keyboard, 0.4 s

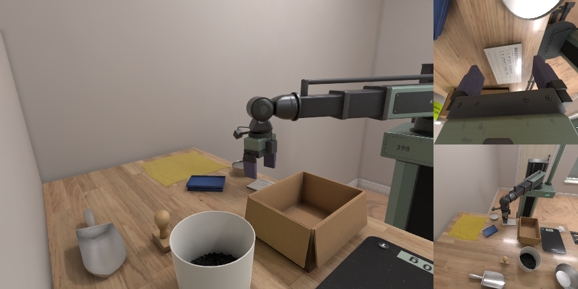R 124 278 673, 2 100 -2, 68 0 73, 93. Base. Camera 336, -1 28 96, 100 4 0

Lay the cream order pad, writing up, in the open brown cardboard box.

> d4 s8 k1 e1 l1
